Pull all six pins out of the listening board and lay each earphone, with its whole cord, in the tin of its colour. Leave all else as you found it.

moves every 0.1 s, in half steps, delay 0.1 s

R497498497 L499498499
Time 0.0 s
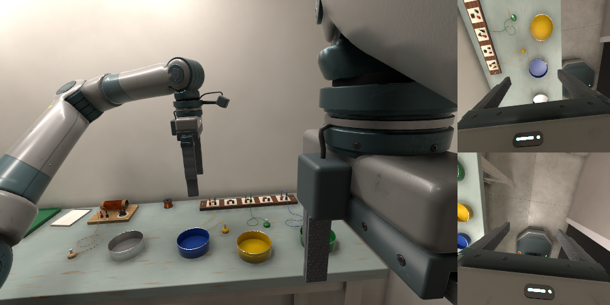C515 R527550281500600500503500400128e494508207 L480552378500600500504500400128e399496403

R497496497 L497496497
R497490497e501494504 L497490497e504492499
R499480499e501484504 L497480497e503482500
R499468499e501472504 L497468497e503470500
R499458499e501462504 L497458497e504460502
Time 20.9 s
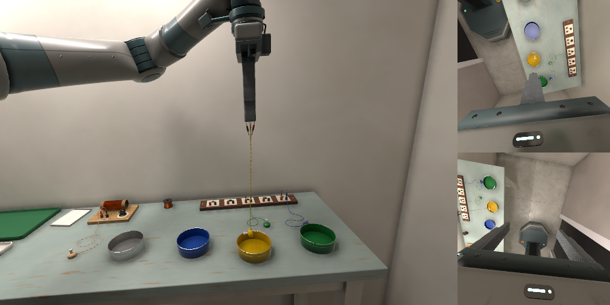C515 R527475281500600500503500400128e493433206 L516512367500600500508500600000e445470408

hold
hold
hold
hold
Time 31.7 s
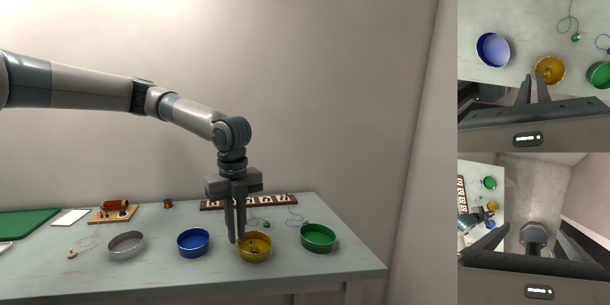C515 R527475281500600500503500400128e493433206 L504586362500600500594500533014e438495411

L493524495e507504496
hold
L499502499
hold
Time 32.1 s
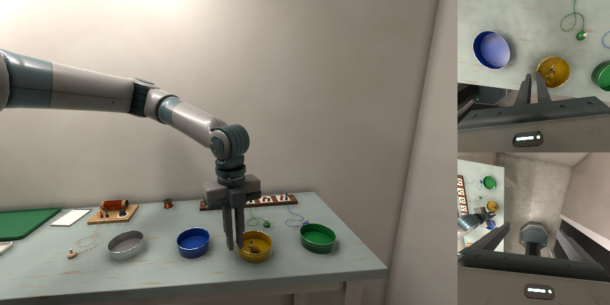C515 R527475281500600500503500400128e493433206 L503589362500600500595500532014e439495410

hold
L499498499500500500486
hold
hold
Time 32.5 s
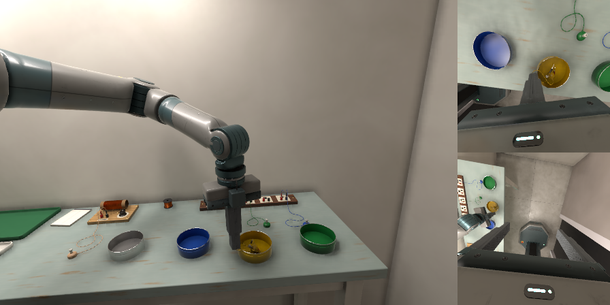C515 R527475281500600500503500400128e493433206 L503590362500600500595500532000e439495410

hold
L499494499500504500500
L499488499500510500500
L505484503500520500500
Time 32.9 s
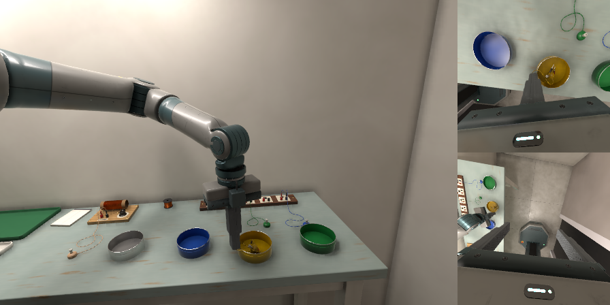C515 R527475281500600500503500400128e493433206 L503589362500600500595500531000e439495410

L513484512500530500500
L523488520500540500500
L530494524500546500500
L531500523500548500500
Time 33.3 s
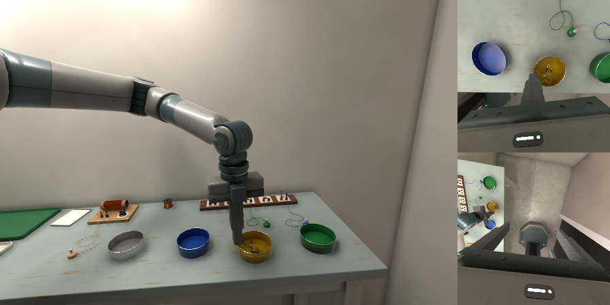C515 R527475281500600500503500400128e493433206 L506588365500600500599500512000e439494410

L530506522501548499500
L523516517501548499500
L512526511501548499500
L504532504500544500500
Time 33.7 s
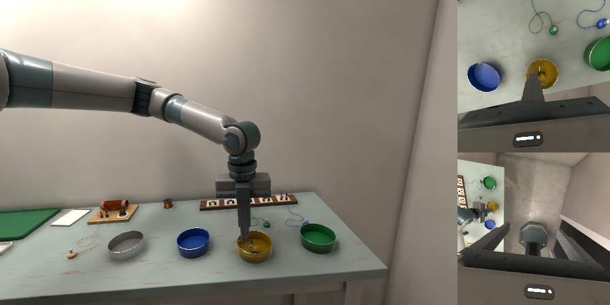C515 R527475281500600500503500400128e493433206 L511590368500600500599500486000e441495409

L500528500500536500500
L499520499500524500500
L497510497
L496504498501506499510
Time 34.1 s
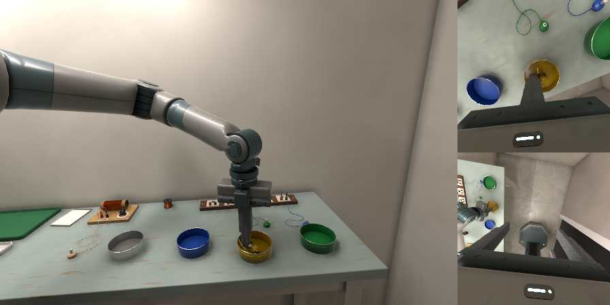C515 R527475281500600500503500400128e493433206 L511594368499600500595500470000e442497409

hold
hold
L499498499
L499488499e509490498
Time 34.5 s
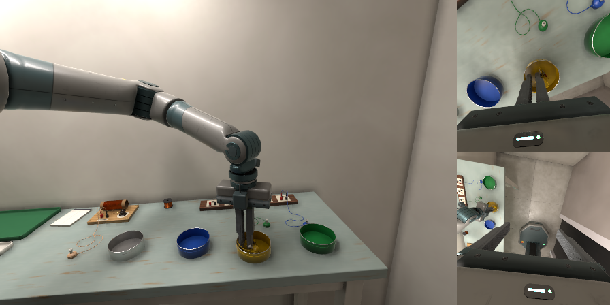C515 R527475281500600500503500400128e493433206 L511594368500600500595500469010e442497409

L499470499e506482500
L500448497e498478504
L499430499e493478507
L497424497e493476507
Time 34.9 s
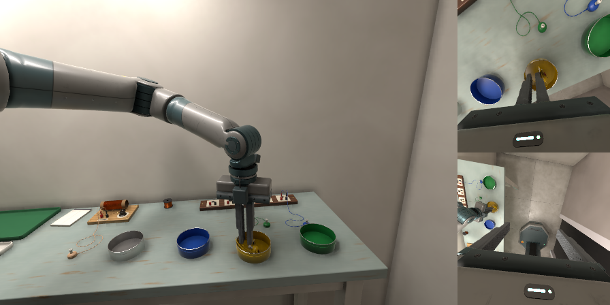C515 R527475281500600500503500400128e493433206 L511588368500600500595500469010e441494409

L497428497
L499444499
L499464499
hold
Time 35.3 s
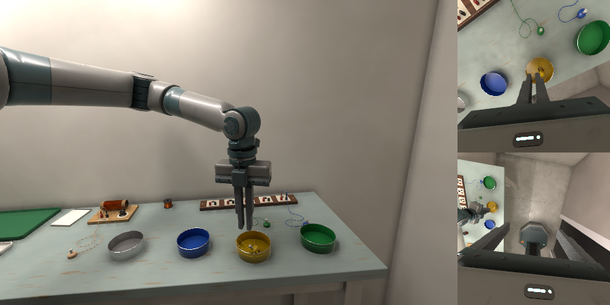C515 R527475281500600500503500400128e493433206 L511579368500600500595500469010e440490411

hold
hold
hold
hold
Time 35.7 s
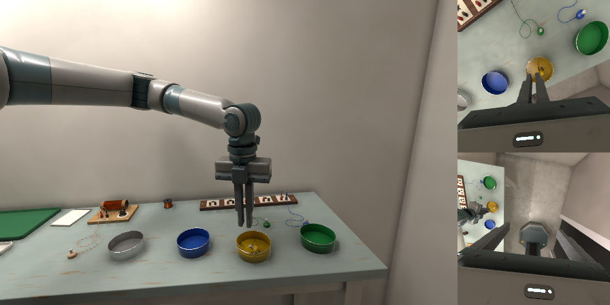C515 R527475281500600500503500400128e493433206 L511578368500600500595500469010e440490411

hold
hold
hold
hold
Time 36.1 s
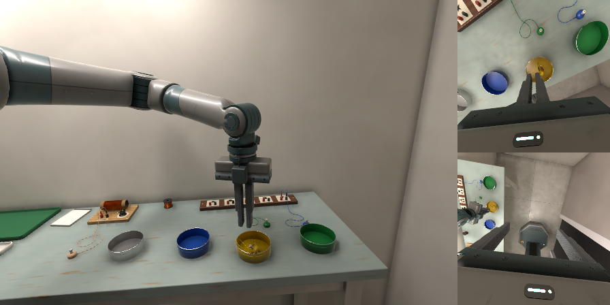C515 R527475281500600500503500400128e493433206 L511578368500600500595500469010e440490411

hold
hold
hold
hold
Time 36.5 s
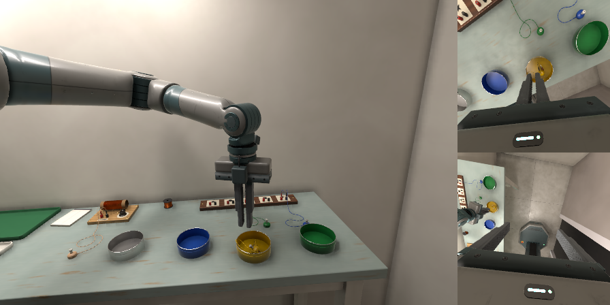C515 R527475281500600500503500400128e493433206 L511578368500600500595500469010e440490411

hold
hold
hold
hold
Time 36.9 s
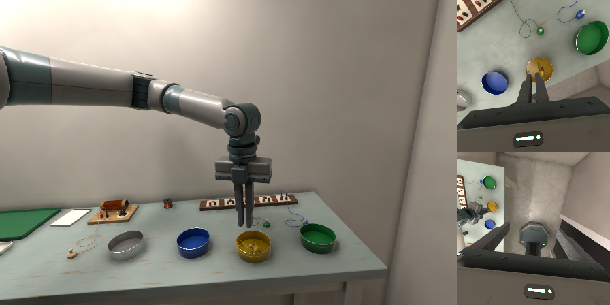C515 R527475281500600500503500400128e493433206 L511578368500600500595500469010e440490411

L496502498500520500496
L495506497500542500500
L490512495500574500500
L489516494500600500500
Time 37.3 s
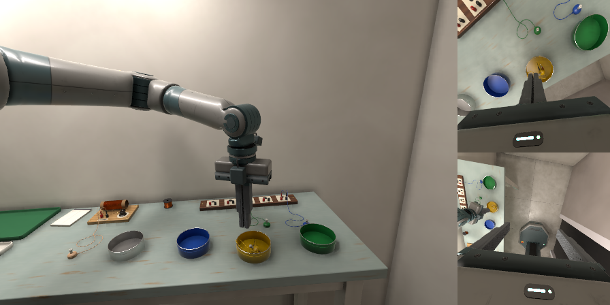C515 R527475281500600500503500400128e493433206 L510579368500600500588500453002e440491411

L488520492500616500500e507502496
L489520494500622500500
L489516494500608500500
L490516495500586500500
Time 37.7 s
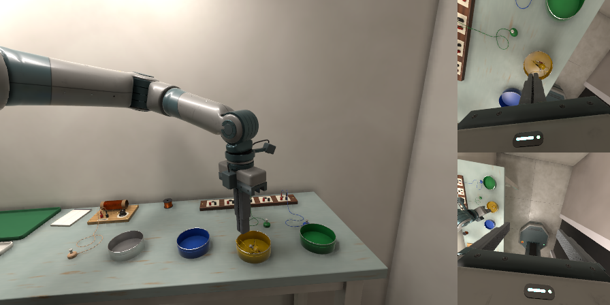C515 R527475281500600500503500400128e493433206 L509583367500600500544500410002e440491411

L493522495500554500500
L496532496500528500500
L497540494
L499544493
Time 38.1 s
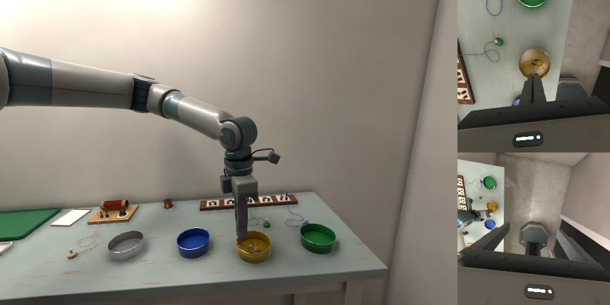C515 R527475281500600500503500400128e493433206 L508588367500600500521500402002e440493410

L499544490
L502540487
L506538489
L512540489
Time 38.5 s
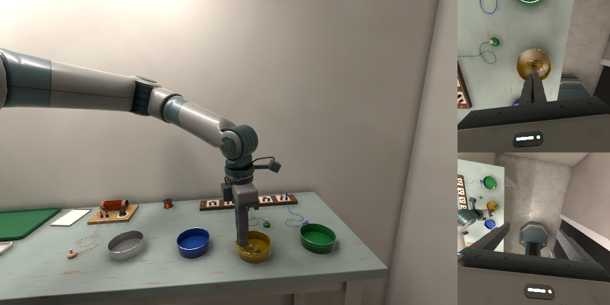C515 R526474280500600500504500400128e493433207 L508592365500600501521501402002e442495409

L520532495
L521504500
L520496501
L518496500
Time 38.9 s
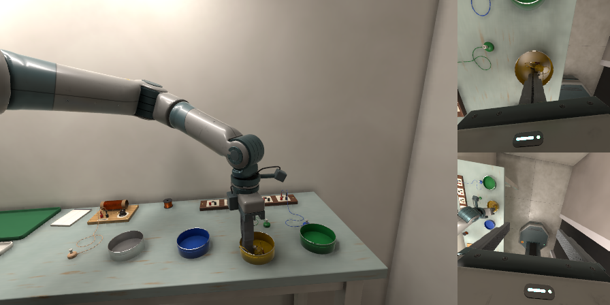C515 R527475281500600500503500400128e493433206 L512596365499600500521500402002e445497407

L516496499
L508494500
L500486500
L494474500e500484503
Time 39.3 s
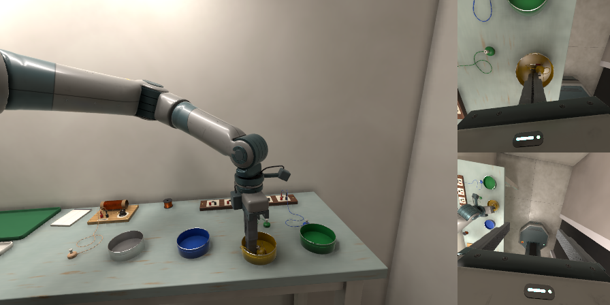C515 R527475281500600500503500400128e493433206 L514596365500600500521500402002e446497407

L493456498
L494438500
L496428501
L497424503
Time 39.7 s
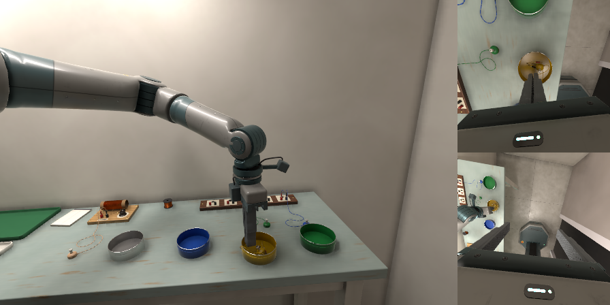C515 R527475281500600500503500400128e493433206 L513588366500600500521500402002e444493408

L497430503
L497438503
L499458501
hold
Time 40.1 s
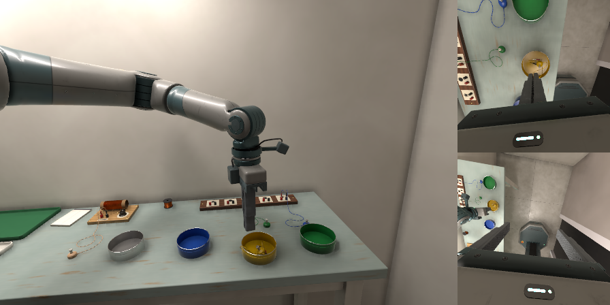C515 R527475281500600500503500400128e493433206 L513578366500600500521500402002e442490409

L499490499
hold
hold
hold
L505510490500508500517
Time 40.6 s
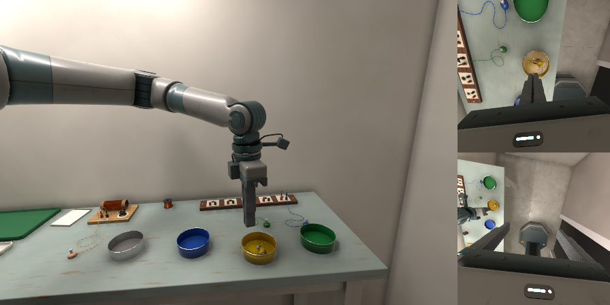C515 R527475281500600500503500400128e493433206 L513577366500600500521500402002e442489409

L512522484500514500500
L518538476500522500500
L520546474501524499500
L515548478501520499500
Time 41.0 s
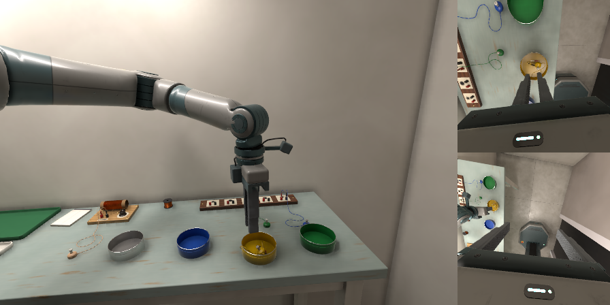C515 R527475281500600500503500400128e493433206 L515581364499600500514500401019e446492407

L511546485
L503542492e518518487
L502538496e516512488
L499526499
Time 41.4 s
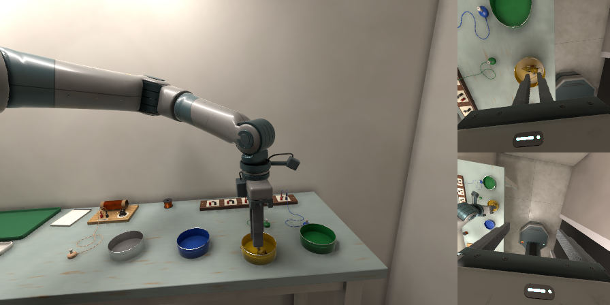C515 R527475281500600500503500400128e493433206 L517589362500600500507500400019e449495405

L499514499
hold
hold
hold
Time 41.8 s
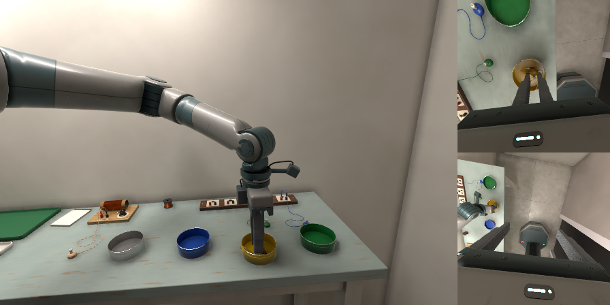C515 R527475281500600500503500400128e493433206 L517592362500600500507500400019e449495405

L496498498500500500497
hold
L499498499500500500497
L499496499500500500497
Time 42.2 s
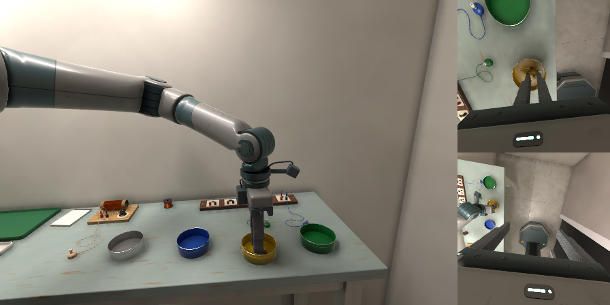C515 R527475281500600500503500400128e493433206 L517592362500600500507500400015e449495405

L499496499500500500497
L499496499500500500497
L499498499500500500497
hold
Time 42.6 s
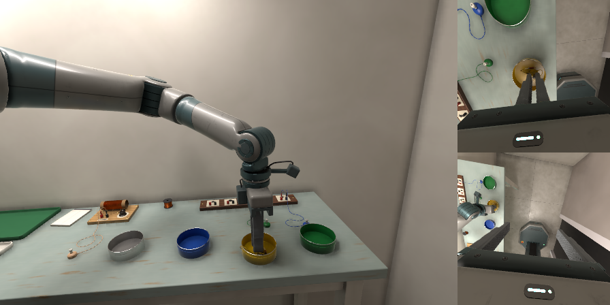C515 R527475281500600500503500400128e493433206 L517592362500600500507500400008e449495405

L497498497500500500497
hold
hold
hold
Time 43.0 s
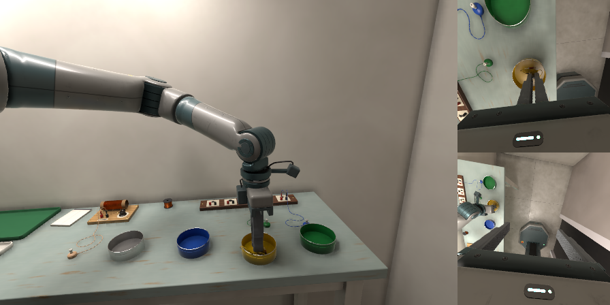C515 R527475281500600500503500400128e493433206 L517592362500600500507500400007e449495405

L496482501
L494464505500502500500
L489446515501518499500
L483438523500542500500
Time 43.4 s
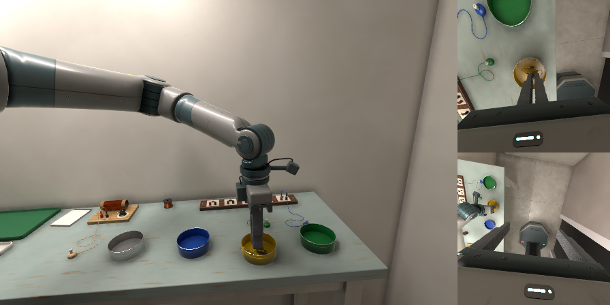C515 R527475281500600500503500400128e493433206 L517588363500600500505500400007e448493406

L476434530500574500500
L473436535501600501500
L476440530501616501500
L482448524501624501500e475476514
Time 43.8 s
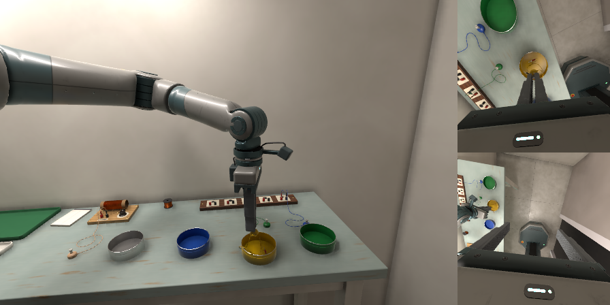C515 R527475281500600500503500400128e493433206 L513578368500600500460500408007e442489410

L486454515500626500500e488474508
L491458508500624500500
L494462503500608500500
L496462498501586501500
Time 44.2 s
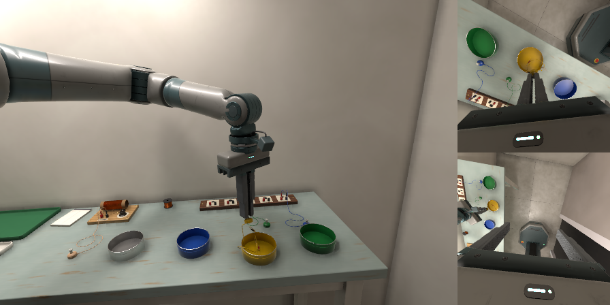C515 R527475281500600500503500400128e493433206 L512572370500600500412500453007e439486411

L497462497501556501500
L497466497
L499474499
hold
